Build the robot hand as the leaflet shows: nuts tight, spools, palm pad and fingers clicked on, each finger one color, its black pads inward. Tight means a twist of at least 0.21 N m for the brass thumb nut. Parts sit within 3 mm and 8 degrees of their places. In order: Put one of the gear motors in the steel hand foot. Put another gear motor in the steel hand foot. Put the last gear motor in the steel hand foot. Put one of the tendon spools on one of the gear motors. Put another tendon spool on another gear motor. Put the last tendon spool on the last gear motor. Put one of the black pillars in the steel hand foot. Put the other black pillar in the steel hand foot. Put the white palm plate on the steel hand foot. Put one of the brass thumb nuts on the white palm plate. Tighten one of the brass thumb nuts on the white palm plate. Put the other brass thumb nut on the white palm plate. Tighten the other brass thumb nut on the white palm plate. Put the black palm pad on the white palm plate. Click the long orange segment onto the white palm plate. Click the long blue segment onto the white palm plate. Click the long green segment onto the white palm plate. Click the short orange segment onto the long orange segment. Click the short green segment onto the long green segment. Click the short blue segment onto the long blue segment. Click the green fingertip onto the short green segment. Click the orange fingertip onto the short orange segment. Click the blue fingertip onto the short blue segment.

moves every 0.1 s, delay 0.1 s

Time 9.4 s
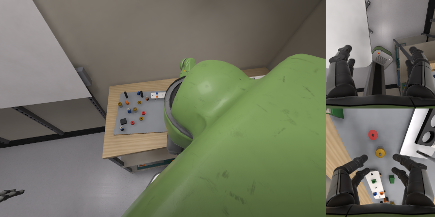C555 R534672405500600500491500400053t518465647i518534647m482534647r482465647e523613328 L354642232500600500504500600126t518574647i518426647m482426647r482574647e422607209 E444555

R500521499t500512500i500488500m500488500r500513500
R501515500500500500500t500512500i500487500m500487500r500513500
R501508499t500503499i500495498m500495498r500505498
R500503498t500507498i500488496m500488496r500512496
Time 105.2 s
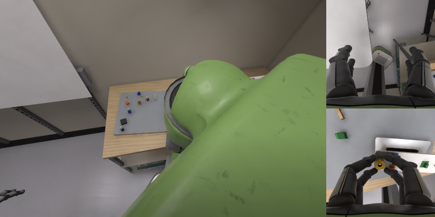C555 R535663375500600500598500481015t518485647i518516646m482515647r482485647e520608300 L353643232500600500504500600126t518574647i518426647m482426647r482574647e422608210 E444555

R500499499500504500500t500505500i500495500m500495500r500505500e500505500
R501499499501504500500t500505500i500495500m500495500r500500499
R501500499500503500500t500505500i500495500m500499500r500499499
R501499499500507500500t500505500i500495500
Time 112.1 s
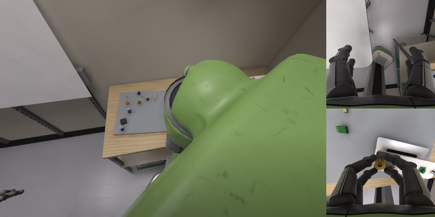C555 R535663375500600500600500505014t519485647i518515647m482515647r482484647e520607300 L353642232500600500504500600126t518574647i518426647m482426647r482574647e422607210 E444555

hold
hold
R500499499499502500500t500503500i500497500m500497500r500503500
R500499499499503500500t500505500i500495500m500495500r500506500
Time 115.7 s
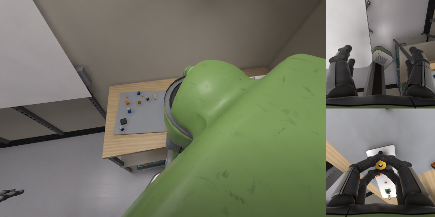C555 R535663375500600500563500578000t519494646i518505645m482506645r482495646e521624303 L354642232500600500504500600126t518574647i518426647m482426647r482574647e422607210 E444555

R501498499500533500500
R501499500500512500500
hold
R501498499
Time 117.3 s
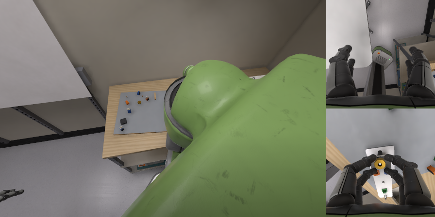C555 R535663375500600500518500598015t519484647i518516647m482516647r482483646e521621302 L353642232500600500504500600126t518574647i518426647m482426647r482574647e422607210 E444555

R501499499500444500500
R501499499500444500500
R500500499500444500500
R500500499500444500500
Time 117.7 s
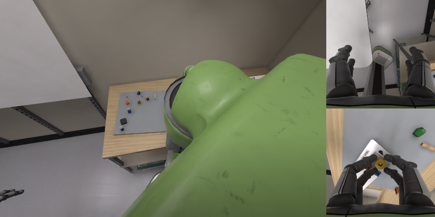C555 R535663375500600500447500585014t519485646i518516647m482515647r482484646e521618302 L353642232500600500504500600126t518574647i518426647m482426647r482574647e422607210 E444555

R500499499500444500500
R501499499500444500500
R501499499500444500500
R501500498500444500500
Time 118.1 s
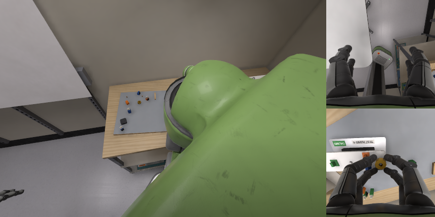C555 R535663375500600500400500508014t519485646i518516647m482515647r482484646e520614301 L353642232500600500504500600126t518574647i518426647m482426647r482574647e422607210 E444555

R500499499501444500500
R500499499501444500500e500499500
R501499499500444500500
R501499499500444500500
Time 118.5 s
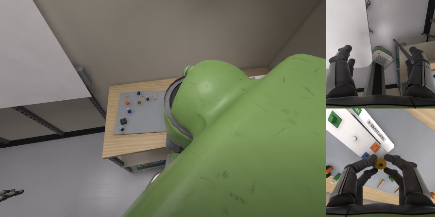C555 R535662375500600500427500431014t519485646i518516647m482515647r482484646e520611300 L353641232500600500504500600126t518574647i518426647m482426647r482574647e422606210 E444555

R501499499500444500500
R500500499500444500500
R501500499500444500500
R501499499500444500500
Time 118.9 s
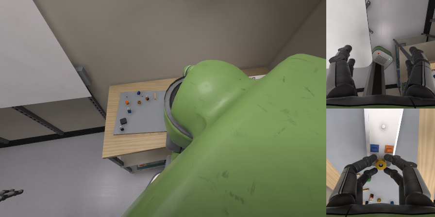C555 R535662375500600500502500400014t519485646i518516647m482515647r482484646e520607300 L353641232500600500504500600126t518574647i518426647m482426647r482574647e422606210 E444555

R500499499500444500500
R500499499501444500500
R501499499500444500500
R501499499500444500500
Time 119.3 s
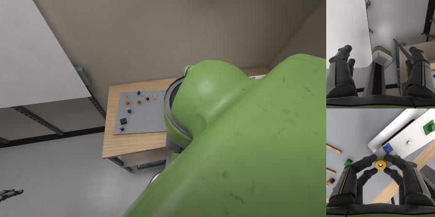C555 R535662375500600500575500434014t519485646i518516647m482515647r482484646e520606300 L353641232500600500504500600126t518574647i518426647m482426647r482574647e422606210 E444555

R501500499500444501500
R501500499500448501500
R501499499500467500500
R500499499500488500500
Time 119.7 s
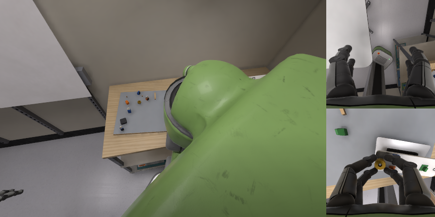C555 R535662375500600500600500505014t519485646i518516647m482515647r482484646e520606300 L353641232500600500504500600126t518574647i518426647m482426647r482574647e422606210 E444555

hold
hold
R501500499500502500500t500502500i500497500m500497500r500502500e500504500
R501500499501503500500t500505500i500495500m500495500r500505500
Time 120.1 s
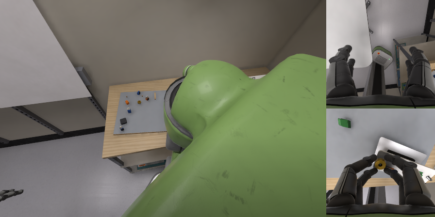C555 R535662375500600500600500509014t519485646i518515647m482515647r482485646e520606300 L353641232500600500504500600126t518574647i518426647m482426647r482574647e422606210 E444555

R501499500501503500500i500495500m500495500
R501499499500503500500t500505500i500495500m500495500r500505500
R501499499500504500500t500505500i500495500m500494500r500505500
R501500499500508500500t500505500i500495500m500499500r500505500
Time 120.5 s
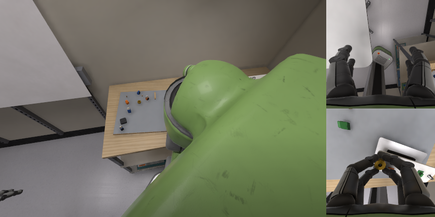C555 R535661375500600500600500505003t519490647i518510647m482510647r482489647e520606300 L353641232500600500504500600126t518574647i518426647m482426647r482574647e422606210 E444555

R501500499500525500500t499505500i500495500r500506500
R501500499500545500500t499503498i500495498m500493497r500506497
R501500500500555500500t500510495i500487493m500483493r500514493
R501500500500556500500t500516491i500479488m500475488r500522488
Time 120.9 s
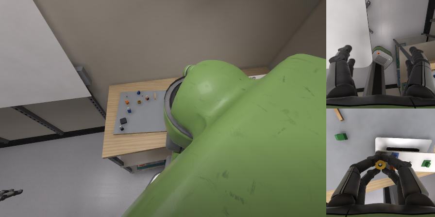C555 R535662375500600500591500459000t519493647i518506647m482508647r482493647e520609300 L354641232500600500504500600126t518574647i518426647m482426647r482574647e422606210 E444555

R501499500500556500500t500518491i500477487m500475487r500523487
R501499500500556500500
R501499500500557500500t499516492r500522488
R501499500500557500500
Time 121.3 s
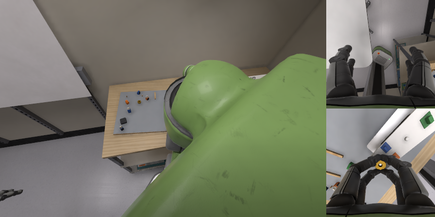C555 R535662375500600500541500409000t519495646i518506646m482505646r482494646e520613301 L354641232500600500504500600126t518574647i518426647m482426647r482574647e422606210 E444555

R501499500500556500500
R502499500500556500500
R502499500500557500500
R502499500500557500500
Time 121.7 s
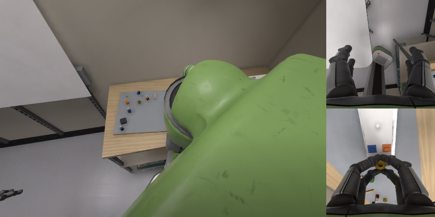C555 R535662375500600500450500413000t519495646i518506646m482505646r482494646e521618302 L354641232500600500504500600126t518574647i518426647m482426647r482574647e422606210 E444555

R502499500500556500500
R502499500500556500500
R502499500500557500500e500502502
R502499500500557500500
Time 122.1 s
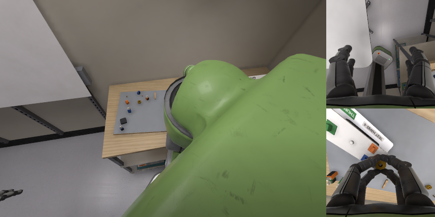C555 R535662375500600500402500480000t519495646i518506646m482505646r482494646e521622303 L354641232500600500504500600126t518574647i518426647m482426647r482574647e422606210 E444555

R502499500500556500500e501499502
R502499500500556500500e500498501
R502499500500556500500e500499501
R502499499500557500500e500500501
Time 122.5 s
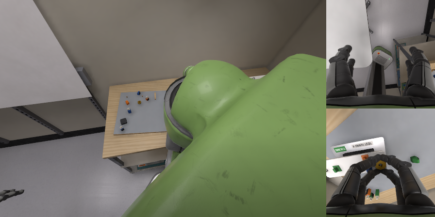C555 R535663375500600500419500559000t519495646i518506646m482505646r482494646e521623303 L354642232500600500504500600126t518574647i518426647m482426647r482574647e423607210 E444555

R502499499500557500500e500500501
R502499499500556500500e500499501
R502499499500556500500e500500501
R501499499500557500500e500501501
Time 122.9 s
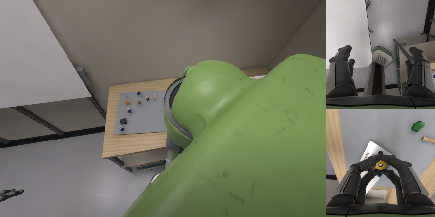C555 R535663375500600500490500600000t519495646i518506646m482505646r482494646e521623303 L354642232500600500504500600126t518574647i518426647m482426647r482574647e423607210 E444555

R501499499500557500500e500500501
R501499499500556500500
R501499499500556500500
R501499499501553500500e500507503
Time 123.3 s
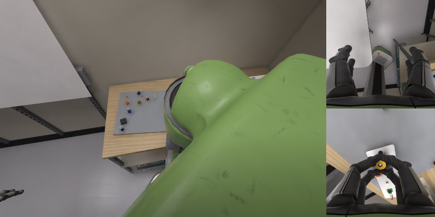C555 R535663375500600500567501574000t519495646i518505646m482505646r482494646e521625304 L354642232500600500504500600126t518574647i518426647m482426647r482574647e422607210 E444555

R501499499501533500500
R501499499500512500500
Rt499514493i500481490m500480490r500519490
Rt499511494i500484492m500484492r500516492
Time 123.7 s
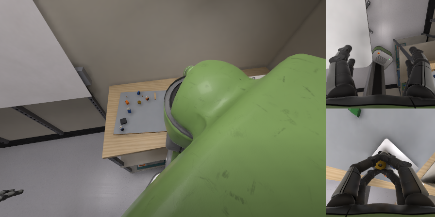C555 R535663375500600500591500541000t519495646i518505646m482505646r482494646e521625304 L354641232500600500504500600126t518574647i518426647m482426647r482574647e422606210 E444555

Rt500511495r500515493
R501499499500498500500t500506497i500490495m500490495r500510495
R501499499500497500500t499497499i500501499m500501499r500499499
R501499499500497500500t499491500i500509500m500509500r500492500
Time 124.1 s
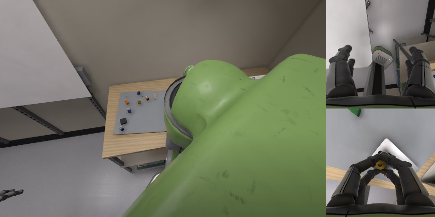C555 R535663375500600500590500544000t519493646i518506646m482505646r482492646e521625304 L353641232500600500504500600126t518574647i518426647m482426647r482574647e422606210 E444555

R500499499500493500500t499491500i500510500m500511500r500492500
R500499499500474500500t500492501i500510501m500511501r500492501
R500499499500454500500i500505501m500506501
R500499499501445500500t500499500i500501500m500501500r500499500
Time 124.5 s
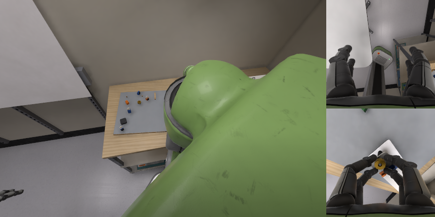C555 R535663375500600500568500573016t519484647i518516646m482516647r482484647e521624303 L353641232500600500504500600126t518574647i518426647m482426647r482574647e422606210 E444555

R500500499500444500500t500501500i500499500m500499500
R501499499500443500500
R501499499500443500500
R501499499500443500500
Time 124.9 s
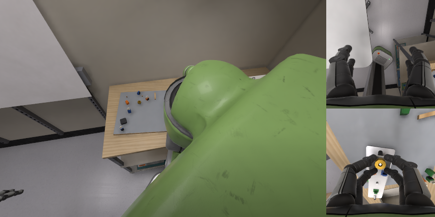C555 R535663375500600500490500600015t519485647i518515646m482516647r482484646e521620302 L353641232500600500504500600126t518574647i518426647m482426647r482574647e422606210 E444555

R500500499500443500500
R500500499500443500500
R501499499500443500500
R501499499500443500500
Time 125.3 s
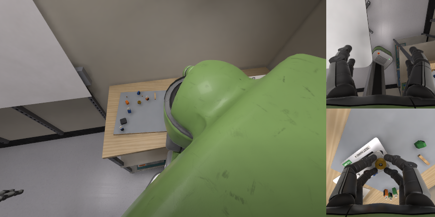C555 R535663375500600500426500567015t519485647i518515646m482515647r482484646e520617302 L353641232500600500504500600126t518574647i518426647m482426647r482574647e422606210 E444555

R501500499500443500500
R500499499500443500500
R500499499500443500500
R500499499500443500500e500495500
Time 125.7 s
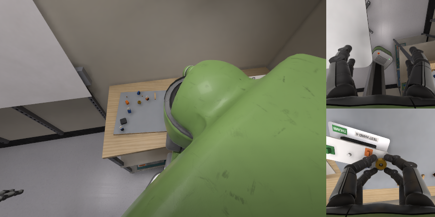C555 R535663375500600500401500488015t519485647i518515646m482515647r482484646e520614301 L353641232500600500504500600126t518574647i518426647m482426647r482574647e422606210 E444555

R501499499500447500500e500500501
R501500499500467500500
R501500499500488500500
hold
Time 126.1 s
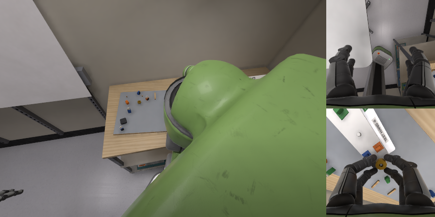C555 R535662375500600500426500433015t519485647i518515646m482515647r482484646e520612301 L353641232500600500504500600126t518574647i518426647m482426647r482574647e422606210 E444555

hold
R500499499500502500500t500503500i500498500m500497500r500502500
R500499499500503500500t500505500i500496500m500495500r500505500
R501499499501504500500t500505500i500496500m500495500
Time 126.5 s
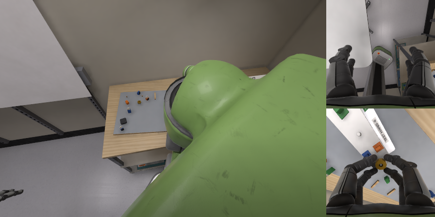C555 R535662375500600500424500435010t519487647i518514646m482513647r482486646e520612301 L353641232500600500504500600126t518574647i518426647m482426647r482574647e422606210 E444555

R501499499501504500500t500505500i500496500m500495500r500505500
R501499499500503500500t500505500i500496500m500498500r500505500
R501500499500507500500t500505500i500496500m500500499r500505500
R501500499500526500500t500500499i500495500m500500499r500505500
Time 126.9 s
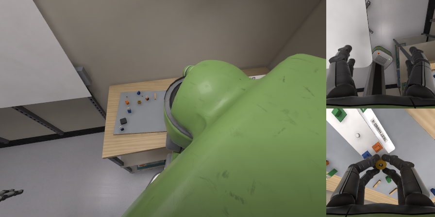C555 R535662375500600500420500440001t519492647i518510647m482512647r482491647e520613301 L353641232500600500504500600126t518574647i518426647m482426647r482574647e422606210 E444555

R501500499500547500500i500495500r500505500
R500500500500557500500t500504498i500496498m500494498r500504498
R500500499500559500500t500511496i500489494m500486494r500512494
R501499499500559501500t500517493i500481489m500479490r500519489
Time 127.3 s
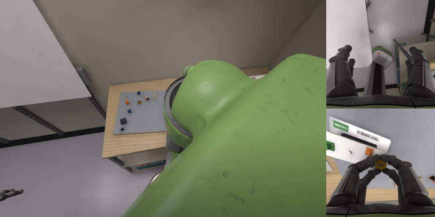C555 R535662375501600500401501513000t519494646i518507646m482509646r482495646e520617302 L353641232500600500504500600126t518574647i518426647m482426647r482574647e422606210 E444555

R501499500500557501500t500516492i500479488m500479489r500520488
R500499500500543500500
R500499500500528500500m500481490
R501499500500521500500
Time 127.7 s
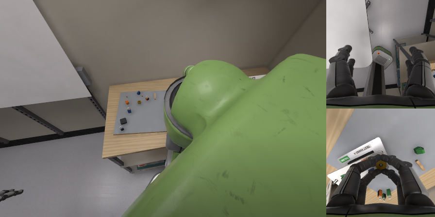C555 R535663375500600500429500570000t519496646i518506646m482507645r482496645e521621303 L353641232500600500504500600126t518574647i518426647m482426647r482574647e422606210 E444555

R501499499500492500500
hold
hold
hold
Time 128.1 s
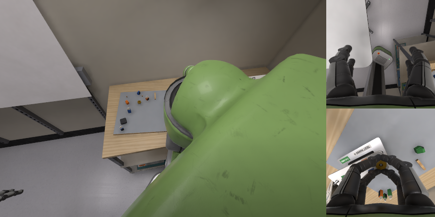C555 R535663375500600499424500565000t519496646i518506646m482507645r482496645e521621302 L353641232500600500504500600126t518574647i518426647m482426647r482574647e422606210 E444555

hold
R500499500501499500500t499513493i500481490m500483491r500518490
R500499500501497500500t499504497i500491495m500492496r500508495
R500499500501496500500t499494500i500503500m500504501r500495500
R501499500500495500500t499489501i500509501m500508502r500490501
R501499500500489500500m500509502r500490501
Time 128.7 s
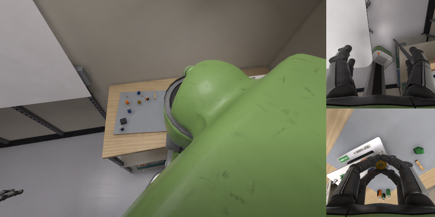C555 R535663375500600500422500562000t519492645i518507645m482508645r482493645e521621302 L353641232500600500504500600126t518574647i518426647m482426647r482574647e422606210 E444555

R501499500500484500500t500492501i500509501m500509501r500490501
R500500499500488500500t500497501m500504501r500496501
R501500499500495500500t501500500i500501500m500501500r500500501
R501499499t500501500i500499500m500499500r500502500
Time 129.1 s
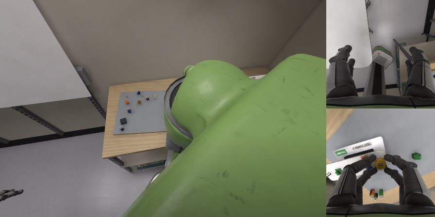C555 R535663375500600500412500548018t518483647i518517647m482517647r482483647e521620302 L353641232500600500504500600126t518574647i518426647m482426647r482574647e422606210 E444555

hold
Rt500501500
hold
R500499499500501500500t500505500i500495500m500495500r500505500
R500499499500502500500t500505500
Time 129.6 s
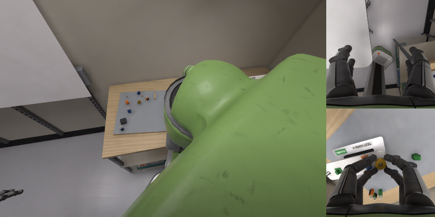C555 R535662375500600500412500548014t519485647i518515647m482516647r482485647e521620302 L353641232500600500504500600126t518574647i518426647m482426647r482574647e422606210 E444555

R501500499500503500500t500505500i500495500m500495500r500505500
R501500499500503500500i500495500m500495500r500505500
R501499499500504500500t500500499i500495500m500495500r500505500
R500499499500504500500i500494500m500494500r500506500
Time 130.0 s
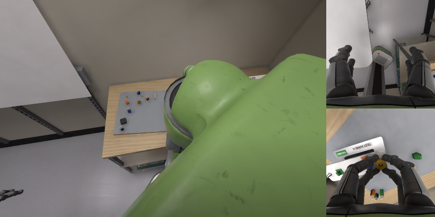C555 R535662375500600500414500552005t519489647i518511647m482510647r482491647e521620302 L353641232500600500504500600126t518574647i518426647m482426647r482574647e422606210 E444555

R500500499500514500500t500504499i500495498m500496498r500504498
R501500499501532500500t500510497i500488494m500488494r500511494
R501500499501544500500t500514494i500482490m500483490r500517490
R501499499500548500500t500513494i500481490m500481490r500519490e500504503
